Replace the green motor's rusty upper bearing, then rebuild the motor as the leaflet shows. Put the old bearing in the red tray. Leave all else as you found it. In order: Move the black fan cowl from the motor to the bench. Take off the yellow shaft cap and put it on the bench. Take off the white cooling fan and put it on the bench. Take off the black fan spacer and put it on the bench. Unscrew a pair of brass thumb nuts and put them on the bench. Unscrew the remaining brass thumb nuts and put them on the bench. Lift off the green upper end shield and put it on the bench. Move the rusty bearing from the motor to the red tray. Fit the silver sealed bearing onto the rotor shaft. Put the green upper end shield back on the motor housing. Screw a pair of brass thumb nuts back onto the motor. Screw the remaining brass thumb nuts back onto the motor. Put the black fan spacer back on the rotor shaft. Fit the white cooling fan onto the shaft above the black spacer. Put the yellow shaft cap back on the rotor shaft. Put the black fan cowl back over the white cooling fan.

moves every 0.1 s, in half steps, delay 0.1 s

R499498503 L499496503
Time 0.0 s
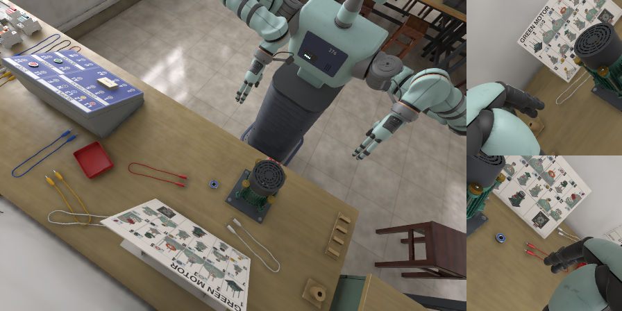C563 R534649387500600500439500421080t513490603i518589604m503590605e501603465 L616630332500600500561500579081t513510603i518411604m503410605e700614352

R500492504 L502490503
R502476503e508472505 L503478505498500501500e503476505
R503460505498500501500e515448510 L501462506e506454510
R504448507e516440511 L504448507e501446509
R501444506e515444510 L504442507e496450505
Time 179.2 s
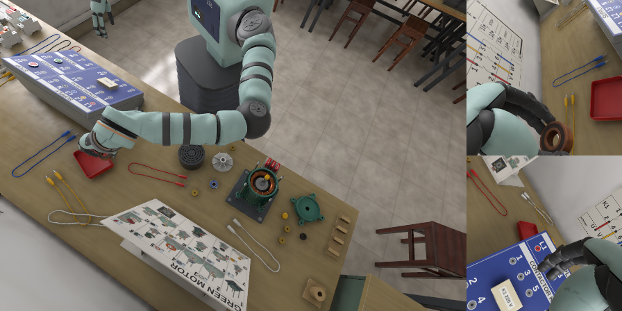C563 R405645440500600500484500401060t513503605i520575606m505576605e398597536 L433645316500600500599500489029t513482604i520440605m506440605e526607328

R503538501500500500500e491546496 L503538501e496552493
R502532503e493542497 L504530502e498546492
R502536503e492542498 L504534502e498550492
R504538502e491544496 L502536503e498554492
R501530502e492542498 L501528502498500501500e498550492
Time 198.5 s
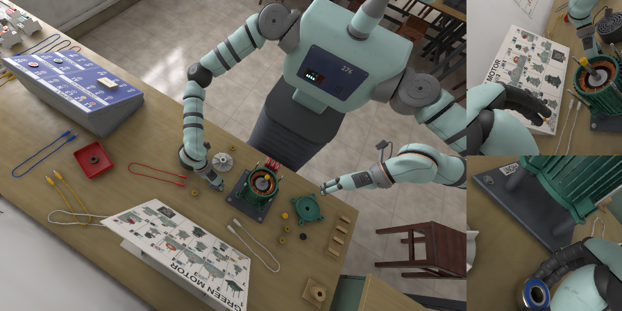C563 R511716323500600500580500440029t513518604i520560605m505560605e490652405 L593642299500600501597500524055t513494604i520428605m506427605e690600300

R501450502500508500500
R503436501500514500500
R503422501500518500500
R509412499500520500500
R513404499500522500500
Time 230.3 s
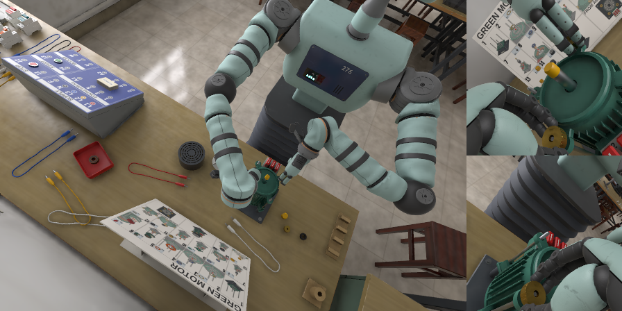C563 R535670310500600500571500570020t512522605i521555605m505554605e507621362 L568670319500600500550500586021t513478605i520445606m506445606e637623291

R500498504500546500500t502516495i498492497m500493497 L500498504500546500500t502481493i499508497m499507496
R500498504500588500500t502517494i499491497m499492496 L499498503502586499500i499508498
R500498504500606500500t503519494i499490497m499492497 L499496503501604502500t502482494i499509498m500508497
R500496504499608498500 L502496503501610502500t501482494
R500496504498608497500 L502496503501610502500
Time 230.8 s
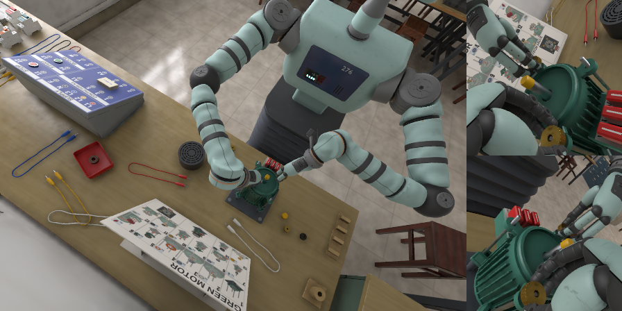C563 R535671310498600501599502512016t510524604i521553605m505552604e496624372 L568671319502600500592498538018t514475604i520445605m505445604e652625291

R500496504499610498500t505519494 L499496503501610502500
R500496504499610498500 L499496503501608502500
R500498504497608499500 L499496503501608502500
R503498505497608499500 L499496503503608501500
R503496505499608498500 L499496503503608501500
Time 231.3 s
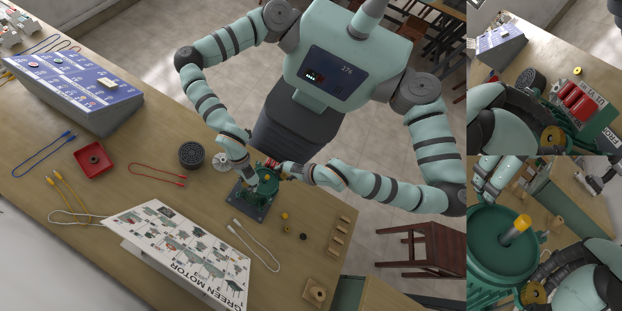C563 R535671310498600501560502420016t511524604i521554605m505552604e483624389 L568671319501600499579499439017t513475604i520445605m505445605e657617289

R505496504499608498500 L500496504500610500500
R505496504497602499500 L500496504500602500500
R505494501496562500500 L500494504500564500500
R505496501497522502500t507518494i497490497 Lt499482494
hold
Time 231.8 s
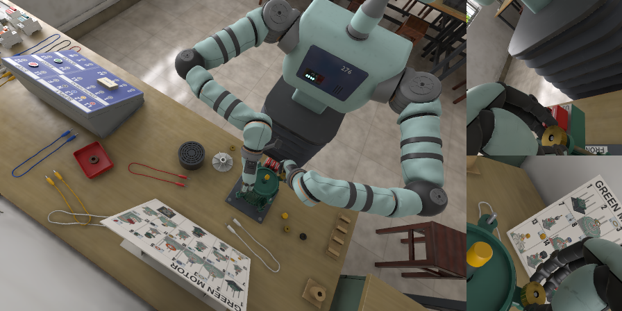C563 R535670310500600500486500401016t510524604i521553605m504552604e484624386 L568671319500600501512501401017t515476604i520445605m505446604e640619290

R505496501500500500500
Rt505515496i499492498m500495499 Lt499486496i499506498m500504499
Rt501505499i500497499m500498499 L503496505499502498500t500495499i500502500m500502500
R505496501500494500500t499500500i501500500m500501500 L503496505499496498500t500501500i500499500m500499500
R504498502500456500500t500499500i500501500 L502496503497456499500i500498500
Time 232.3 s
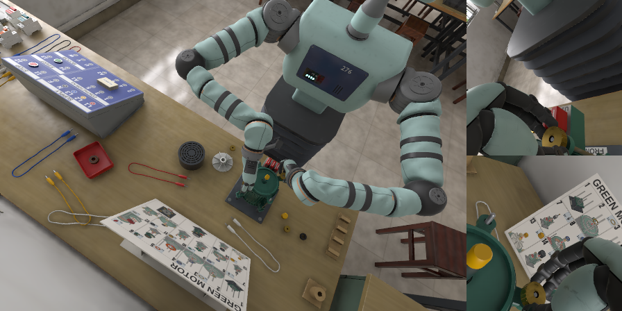C563 R535670310500600500486500401018t511523604i520554605m504552605e485624386 L568670319500600501512501401019t514478605i520446605m505446605e639619290

R505498504503412501500t500499500i500502500m500502500e481498530 L504498502497414499500t500501500i500497500m500498500
R504496502500394500500t500498500i500503500m500502500 L504498502498396501500i500497500m500497500
R503496501499392498500m500502500 L503498501498392501500i500498500
R500496500499392498500i500501500m500501499 L503498501498390501500t501500499m500499500
R500496500499392498500 L504498502498390501500
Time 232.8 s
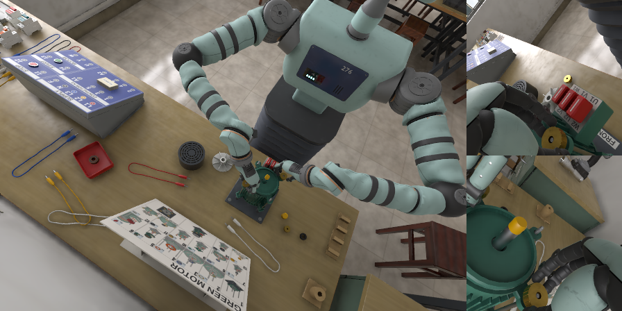C563 R535671310499600501565501424024t510520604i520558605m504556605e482622390 L568671319502600499583498444025t514479605i520442605m505443605e654617289

R500496500501392497500t501500500m501501500 L502498503501392502500t499501500
R501496502502392499500 L501498502499392503500m500499500
R503496501500390500500t502500500m501502501 L500496500497390502500
R503496501500390500500i500501500 L498494501497390502500
R502496503501390502500 L498494501497390502500
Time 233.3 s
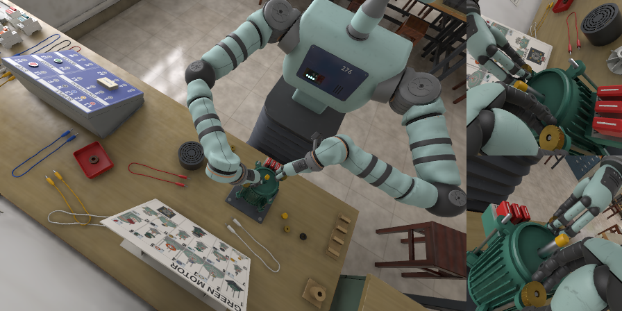C563 R535670310501600499598500518024t512520605i520558605m505558605e492624376 L568671319502600502590498543026t513480605i520442605m505442605e654619290

R502496503501398502500 L499494503497398502500
R501496502501438502500 L498494501494438501500
R501496502500478504500
L499494503496496500500
hold
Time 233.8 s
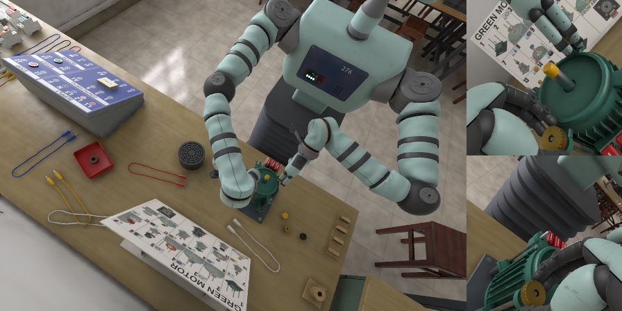C563 R535670310500600500571500570025t512520605i520558605m505558605e507620362 L568670319500600500551500586026t513480605i520442605m505442605e637621290

hold
R500498504500500500500t500503500i500497500m500497500 L498498501500498500500t499496500i500503500m500502500
Rt500505500i500495500m500495500 Lt499494500i500505500m500504500
Rt500505500i500495500 Lm500504500
R501498502500506500500t501503499i500500499m500500499 L501496502500508500500t500498499i499500500m501500500
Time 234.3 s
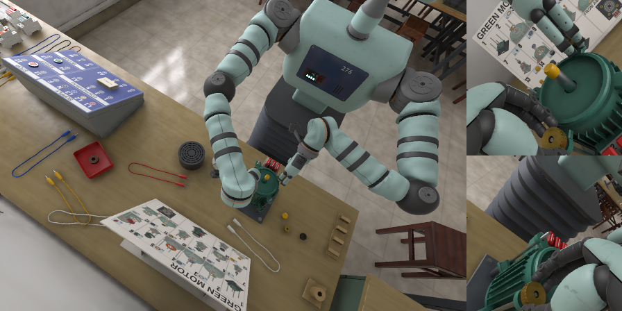C563 R535670310500600500571500570020t512522605i520556605m505555605e507620362 L568670319500600500550500586021t513478605i521445605m505444605e636620291

R501498502500546500500t501510497i499497498m500498498 L502498503502546499500t501491497i499502499m500502499
R500498504500588500500t502516495i499493498m500494497 L502498503502586499500t502484495i499506498m500505498
R500496504500604500500t503518494i499492498 L501496502500604500500t501482494i499509497m500508497
R500496504499608498500t504518494i499492498m500493498 L501496502499610503500
R500496504499610498500e438508575 L501498502501610502500t500483494i499509497m500508497
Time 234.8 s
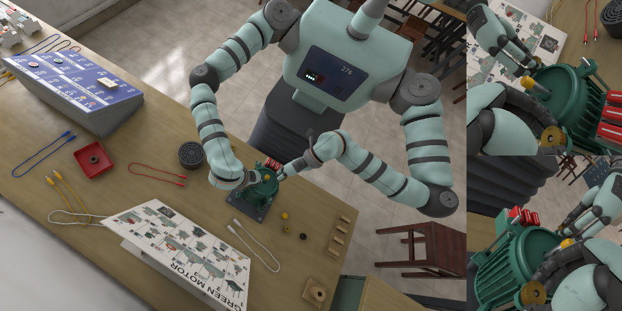C563 R535671310499600501599501512017t511524604i520555605m505554604e496624372 L568671319502600500592498538018t514475604i520446605m505445605e651622290

R500496504499608498500 L501496502501610502500
R501496506497608499500 L501496502501608502500
R503496505497610499500t505517495 L500496500503606501500
R503496505499608498500 L500496500503608501500
R505498504499606498500 L499496503504610502500
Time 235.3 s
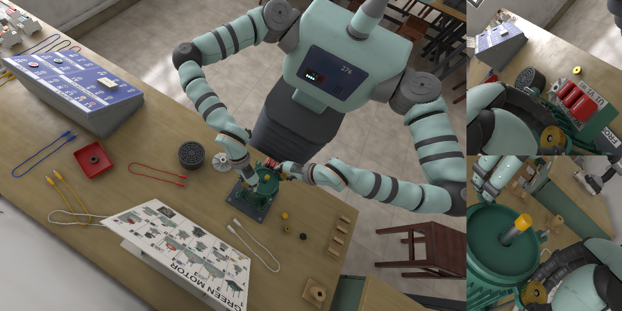C563 R535671310498600501560502420016t511525604i520555605m506554604e482621389 L568671319502600499579498439017t513475604i521446605m506445605e656614289

R507496503497608499500 L499494503503608501500
R505496501497602499500 L499494503502602499500
R505494501497564499500 L499494503500564500500
R505494501t506518494i498492498 L500494504500522500500
R505496501498504501500
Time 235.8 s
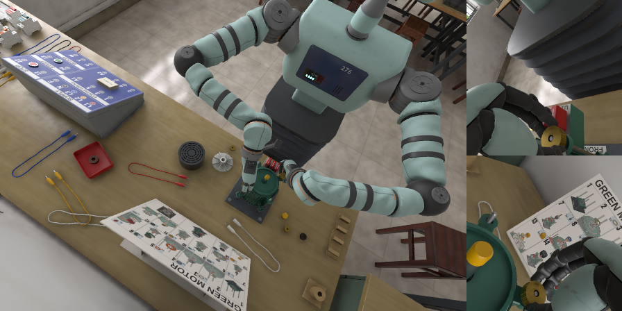C563 R535671310500600500485500401017t511524604i520555605m506553604e484621386 L568671319500600500512500401018t513476604i521446605m506445605e640618289

hold
hold
Rt505514496i499494498m499495498 Lt501487497i498506499m499506498
R505496501500494500500t502505499i500498499m500498499 L500494504500494500500t500495499i499502499m500502499
R505496501500454500500t500499500i500501500m500501500 L500496504500456500500t500501500i500499500m500499500
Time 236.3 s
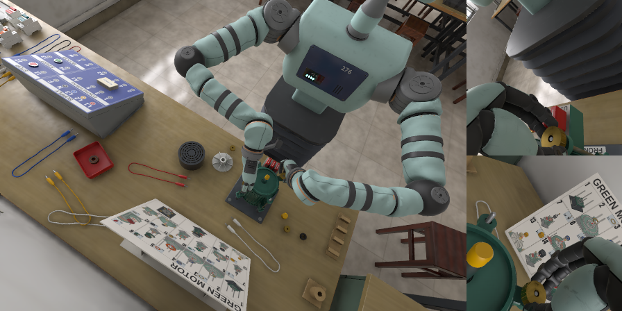C563 R535671311500600500485500401017t511524604i520555605m505554604e484621385 L568671319501600500512500401018t513476604i520446605m505445605e639617290

R504498502503412501500t500499500i500501500m501501500 L501496502500414500500m500498500
R504498502502396499500t500498500i500502500m500502500e486490520 L503496501498396501500t500501499i500498500m500497500
R501494502499394498500m500501500 L504498502498392501500i500499500
R500494500499394498500 L504498502501392502500t501500500
R500496500499396498500 L502496503501396502500
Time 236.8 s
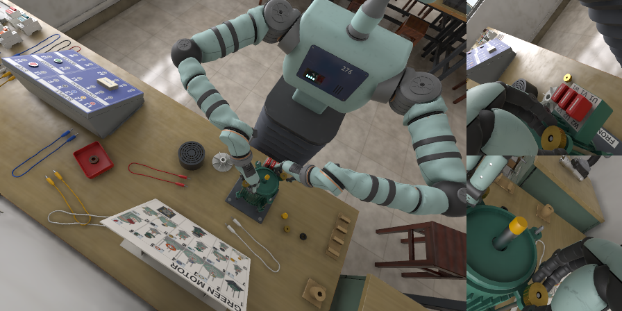C563 R535671311499600501565501424023t511521604i520557605m505557605e481619390 L568671319502600499583498444023t513478604i521443605m505443604e654614289

R500498500499396498500 L500496504498398501500e511512503
R500498500502396499500 L499498503498398501500m500501500
R503496501502394499500t500499500 L500498500499394503500t500501500
R504496502500392500500t501499500m500501500 L500496500497390502500
R502496503501392502500 L499494503497390502500
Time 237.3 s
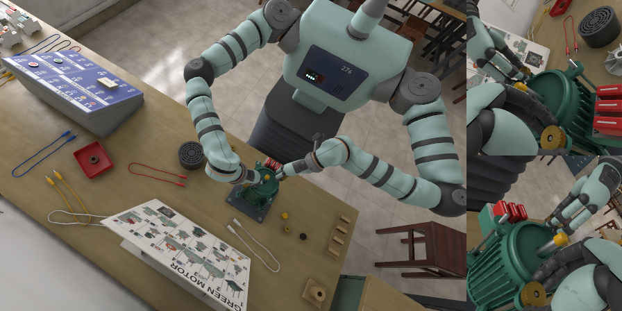C563 R535671310501600500599499514023t511521604i520558605m505557605e492622376 L568671319501600502592498540023t513479604i521443605m505443605e655618289

R500496504501394502500 L499494503496394500500
R500496504499428503500t501500500 L499496503496430500500m500499500
R499496503500472504500i500501500m500501500 L498494504496474500500
L499496503i500499500
hold
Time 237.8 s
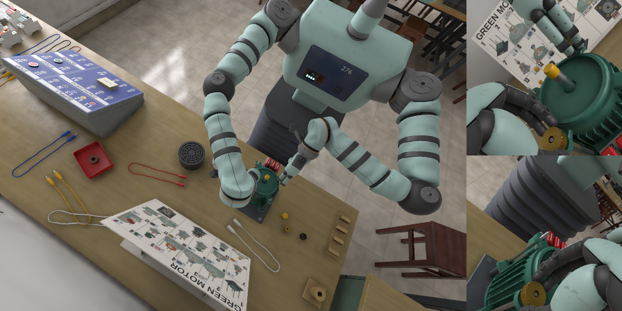C563 R535670310501600500572500570025t512520604i520558605m505558605e506619362 L568670319499600500551500586024t513479604i521443605m505442605e636619290

R502498503 Li499499500
hold
Rt500504500i500497500m500496500 Lt499496500i499503500m500503500
R499498503500498500500t500505500i500496500 L501496502500498500500
Rm500496500 Lt500501500i500504500m500504500
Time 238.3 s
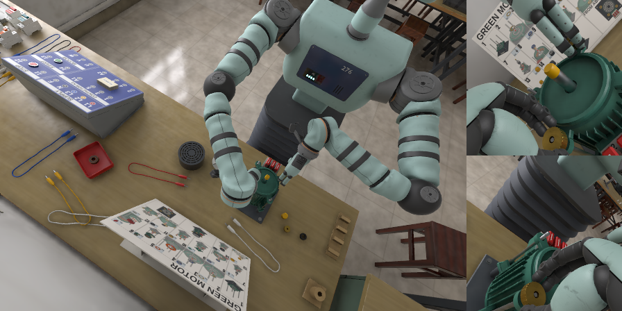C563 R535670310500600500571500570022t512522604i520557605m505557605e507619362 L568670319500600500551500586023t513479604i520444605m505443605e636619290

Rt501500500m500499500 L500498504t500498499i500499500m500499500
R501496502500516500500t501506498m500498499 L500498504502518499500t501490497i500502499m500502499
R502498503500560500500t501514496i499495499m500495498 L502498503502560499500t501483495i499506498m500505498
R502498503498594501500t502519494i499492498m500492497 L501498502500594500500t501482495i499508498m499508497e595506494
R500496504500606500500 L501496502498606501500i499508498
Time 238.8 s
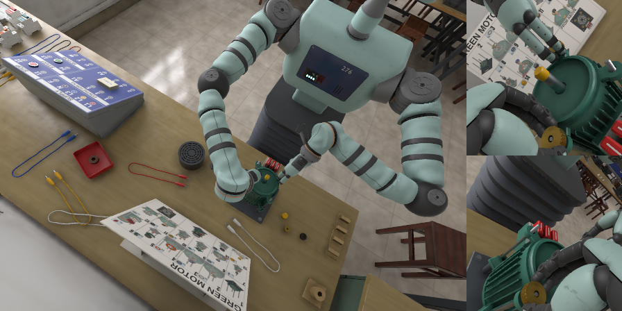C563 R535671310499600500589501546018t511523604i520555605m505554604e502620365 L568671319501600501574498568018t514476603i520445605m505445604e642621290

R500496504499610498500t504519494i499492498 L501498502501610502500
R499496503497610499500e440500574 L501498502503610501500
R500496504497608499500 L501496502501608502500t500485495
R500498504498606497500 L500496500501606502500
R502498503498604497500 L500496500503602501500
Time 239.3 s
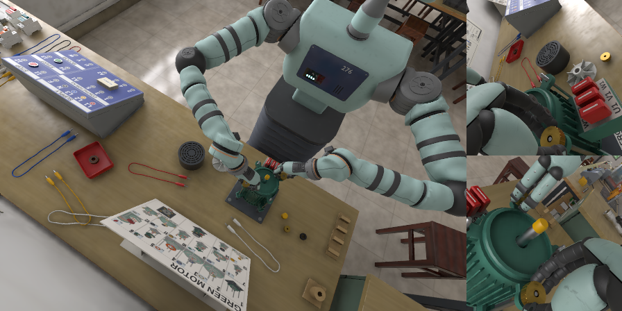C563 R535671310498600501584502446017t511524604i520555605m506554605e485621385 L568671319502600499595498470017t514475604i520445605m504445604e658613289

R503496505499602498500 L498496501503602501500
R505498504500602500500 L498496501503604501500
R504498502498606501500 L499496503503606501500
R504496502496598500500 L500496504503598501500
R503494501496558500500 L499496505502560499500
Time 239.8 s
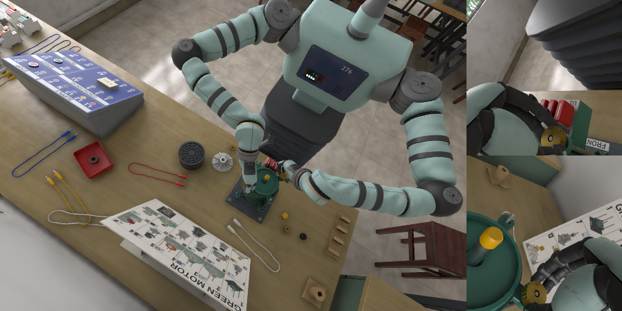C563 R535671310500600501502501400017t511525604i520555605m506554605e482617388 L568671318500600500528500404017t514475604i520445605m504445604e645615289

Rt506518494m499492497 L499496505500520500500t498485496m501507498
R504496500498504501500
hold
R503496501500500500500
Rt504513496i499494498m500495498 Lt498488496i499505498m500504498
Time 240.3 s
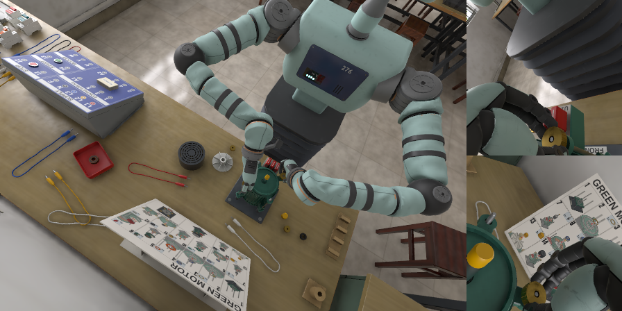C563 R535671310500600500485500401017t511524604i520555605m505554605e484618385 L568671319500600500511500401018t514476604i520446605m505446604e639616289

Rt501504499i500498499m500498499 Lt499497499i500501499m500501499
R504496500500490500500t500499500i500501500m500501500 L502496503499492498500t500501500i500499500m500499500
R504496502502450499500t500499500i500502500m500502500 L502496503499452498500t500501500i500499500m500499500
R502498503503412501500t500499500i500502500m500502500 L501498502500410500500t500502500i500498500m500498500
R502498503500398500500t500498500i500502500m500502500 L501498502500396500500
R501496502499396498500 L504498502500396500500
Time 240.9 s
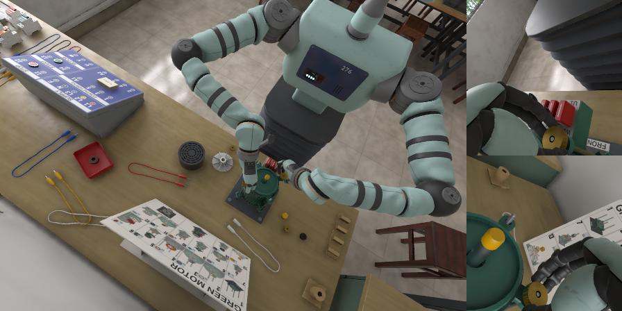C563 R535671311500600501521501402021t511522604i520557605m505556605e482616388 L568671319501600499546499411022t514479605i520444605m505444605e647615289

R499494498499398498500i500501500 L504496502498398501500
R499496498499400498500 L502496503499402503500
R500498500499398498500t501500500 L500498504501400502500e516528504
R503496501499394498500 L500498504500394500500
R504496502502392499500 L500496500498390501500
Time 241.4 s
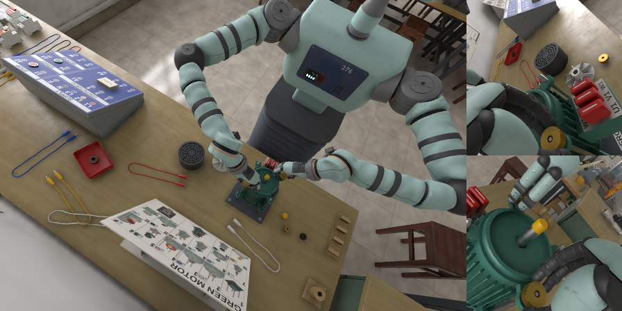C563 R535671310499600500593501463024t511520604i520558605m505557605e485619383 L568671319502600500599498488024t514479604i520443605m505443605e658613289

R504496502501390502500m500501500 L500494500497390502500
R502498503501390502500t501500500 L501496502497390502500
R501498502501394502500 L499496503497392502500
R501496502501430502500 L497494502496428500500
R500496504501472502500 L499494503495474499500
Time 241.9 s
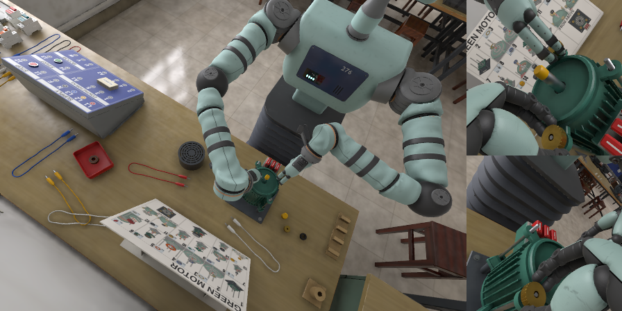C563 R535671310501600500579500561025t512520604i520558605m505558605e504619364 L568671319500600502560498580024t514479604i520443605m505443605e640619290

Lt499500500i500500501m500499501
Li500499501
R501498502t500501500i500499500m500499500 Lt499498500i500500501m500501501
Rt500505500i500496500m500496500 Lt499497500i500503500m500503500
L499498503500498500500t500494499i499503499m500503499
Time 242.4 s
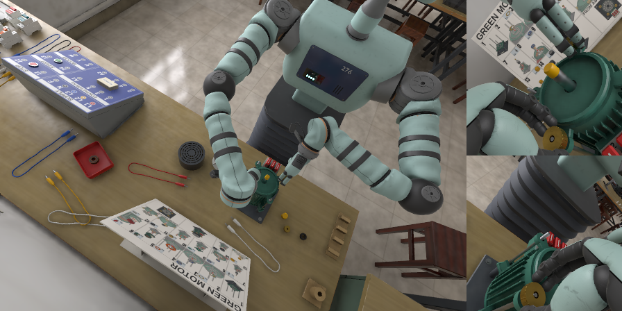C563 R535671310500600500571500570025t512520604i520558605m505558605e507618362 L568670319500600500551500586025t513479604i520442606m505442605e635618290

Rt500499500i500496500m500496500 Lt501488497i499506498m500505498
R499496503498502501500t501505498i499498499m500499499 L499496503500502500500t502482495i499508498m500508497
R499496503498536501500t501513496i499495498m500497498 L501496502500536500500t502482494i499508498
R499498503500580500500t502519494i499492497m500494497 L501498502500580500500i499509498m499508497
R502496503500602500500 L499498503500604500500t501482494m499508497
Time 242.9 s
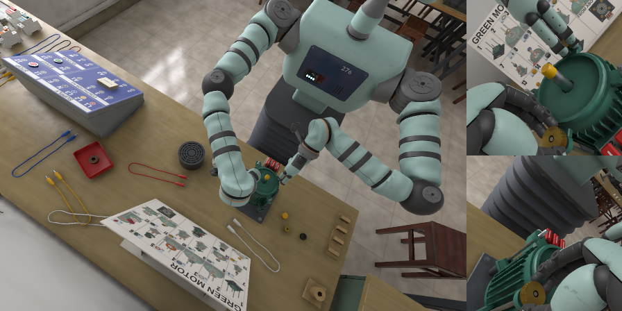C563 R535671310499600500579501561019t512523604i520555605m505555604e504619364 L568671319501600500560499580018t513476604i520445605m506445605e639619290

R502496503499610498500m500494498e428506574 L501498502501610502500
R502496503499610498500 L501498502503610501500
R502496503499608498500 L502498503503610501500
R501496502497608499500t504517495 L501498502502608503500
R501496502497606499500 L500496500502604503500e482490497
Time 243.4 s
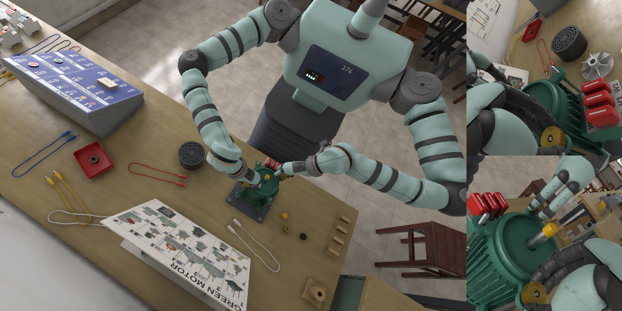C563 R535671310498600501594502465017t511524604i521554604m505554604e486619383 L568671319502600500599498490017t512475604i520446605m504445605e658614289

R502496503499602498500 L500496500501602502500
R504496502499600498500 L498496501503602501500
R504496502497604499500 L499496503502604499500
R504496502497606499500 L499496503500608500500
R504494500496580500500 L500496504500582500500
